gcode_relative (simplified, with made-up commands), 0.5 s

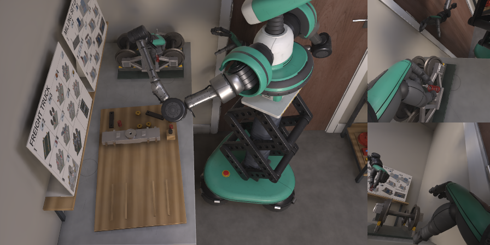R 363 -97 91, 71 69 -15, 29 -9 95, 96, tips 15 -12 123, 21 106 124, 4 106 125, -13 107 122, -28 104 102. L 463 232 192, 15 -2 -99, 11 99 -1, 4, tips 16 -32 124, 17 -58 126, 6 -45 63, -10 -42 56, -22 -42 51. Base. Camera -365 1139 1299, 37 -48 -79, -80 -60 -1

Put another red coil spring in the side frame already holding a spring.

T2 G91 G1 X85.1 Y-76.7 Z8.3 A-3.7 B-1.1 C17.8 S0.0
T2 M100 (ring) -0.2 -1.1 -1.4
